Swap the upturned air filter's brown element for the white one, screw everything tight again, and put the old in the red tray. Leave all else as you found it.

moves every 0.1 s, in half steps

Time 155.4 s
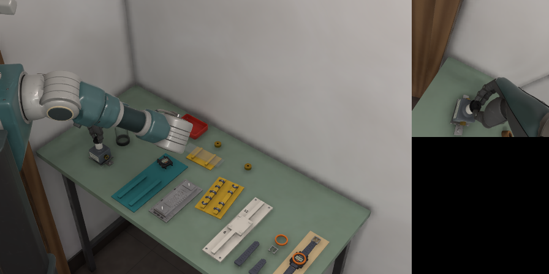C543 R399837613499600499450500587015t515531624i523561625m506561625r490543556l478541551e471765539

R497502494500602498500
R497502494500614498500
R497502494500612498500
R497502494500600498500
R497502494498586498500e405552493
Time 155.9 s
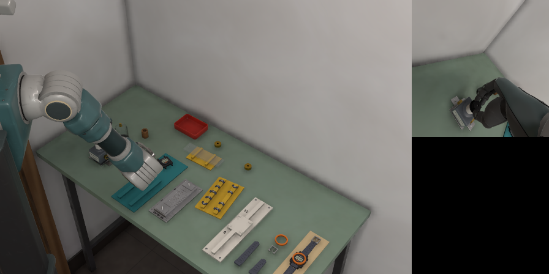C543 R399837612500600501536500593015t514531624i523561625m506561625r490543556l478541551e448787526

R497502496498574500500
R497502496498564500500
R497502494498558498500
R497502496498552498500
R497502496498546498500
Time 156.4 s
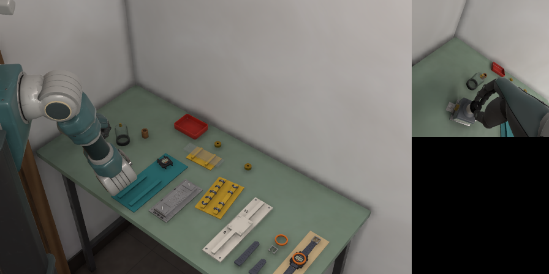C543 R399837612500600501577500564015t511531624i524560625m506562625r490543556l478541551e429794528

R497502494498538500500t507524491i498489496
R497502494498530500500
Rt509524491m499486493
hold
Rt510524491
hold
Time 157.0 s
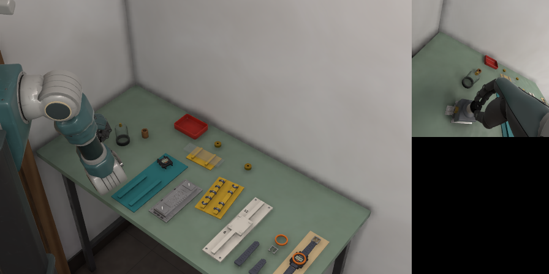C543 R399837612500600501587500550016t512531624i524560625m505562625r490543556l478541551e422795529

hold
Rt505512497i499494498m500493497
Rt499500500i500499500m500499500
Rt499499500i500501500m500501500
Rt500499500i500502500m500502500
Rt500498500i500503500m500503500
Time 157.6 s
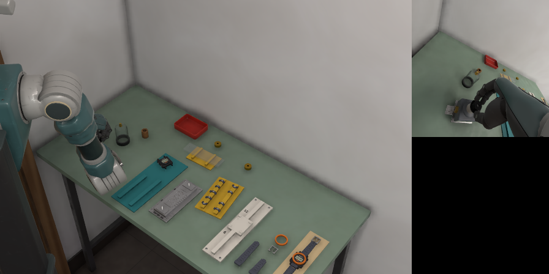C543 R399837612500600500587500550019t511529624i525562625m505564625r490543556l478541551e422795529

Rt500497500i500503500m500504500
Ri499504500m500502500
hold
R498496498
R498486498500496500500
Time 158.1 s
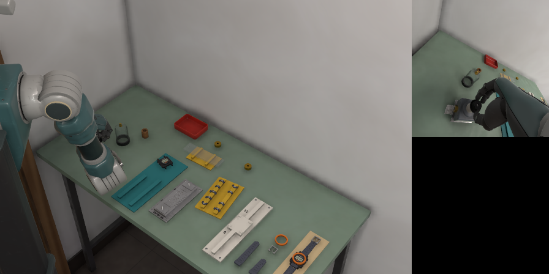C543 R399837612500600500587500550025t511526624i524566625m505566626r490543556l478541551e422795529

R500472500500488500500t502495500i500508500m500505500r500499504l500500502e522494506
R505458505502480500500t503490500i500512500m501511500l500499503
R516454519502472500500t503485500i500515500m501515500r500498506l501498506
R527460538500464500500t502487500i500512500m501514500r500500504
R543478557500458498500i500508500r500501503l500500503
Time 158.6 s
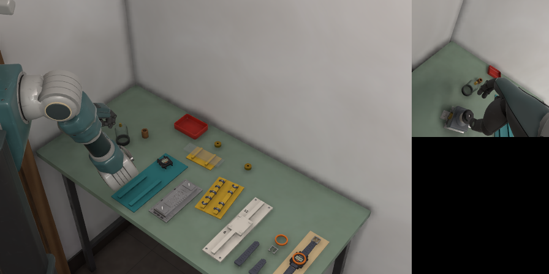C543 R403828617500600500573500568058t514511624i524583625m506583626r490541563l479539557e430793532

R556496573500454500500r500500502l500500502
R559512576502456500500l500500502
R551518568502462500500r500499501
R535520546502472500500r500499501
R519516525502480502500r500499501
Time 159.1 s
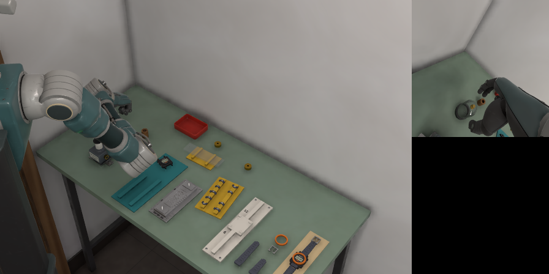C543 R415831633500600500548500588062t515508624i524585625m506586626r490541565l479539559e443786538

R508510509r500499501
R502504502500496500500r500500501
hold
hold
hold
R499508496e506498501
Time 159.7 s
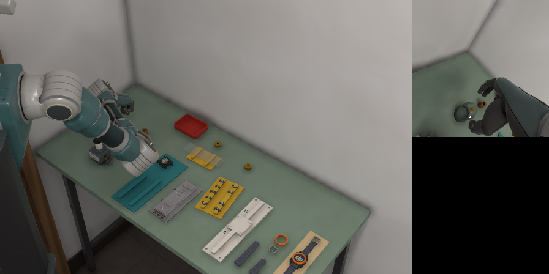C543 R416832634500600500545500589062t515508624i524585625m506586626r490540566l479540559e445785539

R501520494
R503542495
R501558496
R499560496
R499552496
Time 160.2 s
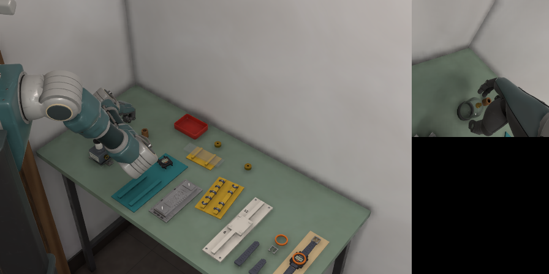C543 R417842634500600500545500589062t515508624i524585625m506586626r490540566l479540559e444787537

R499534496
R497518496
R498506498
hold
hold
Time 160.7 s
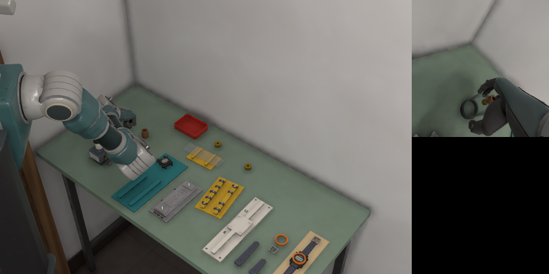C543 R417848633500600500545500589062t515508624i524585625m506586626r490540566l479540559e442787537

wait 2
Rt500503500i500496500m500497500
Rt500509500i500491500m500491500
Rt500512500i500488500m500488500
Rt500511500i500488500m500488500
Rt501501500i500499500m500499499
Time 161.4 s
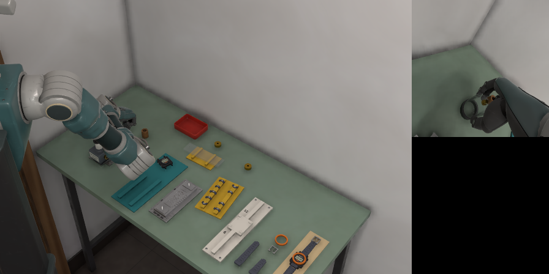C543 R417848633500600500545500589042t514517625i524574626m506574626r490540566l479540559e442787537

Rt501512498i499495499m500496498r500500498l500500499
Rt502525494i499490497m500491496r500500497l500500497
Rt503530492i498486497m500487496r500500497l501500497
Rt503528492i498485497r500500497
R498492498500498500500t503530491i498482496m499485496r500500497l501501498
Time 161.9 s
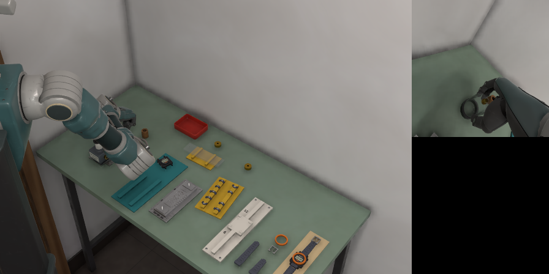C543 R417848633500600500545500589039t515520624i524575625m506574624r490540562l479540556e442787537

R498486498500494500500r500500497l500500498
R500474498502478500500r500500497l500500498
R498462498502458500500r500501497l500500498
R497450496500434500500e587446506
R495442493500414500500r500501498l500501498
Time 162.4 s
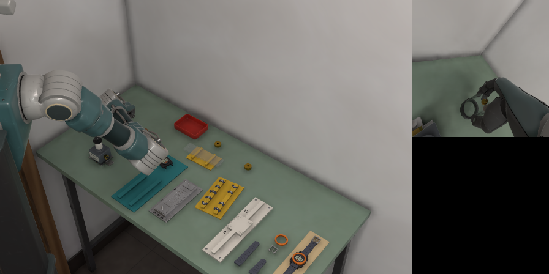C543 R417840633500600500512500599039t515520624i524575625m505573625r490541558l479540553e452782537

R490442488500398500500
R482444481500392500500
R479450475500396500500r499501499l500501499
R474454472500402502500
R474458470500406502500
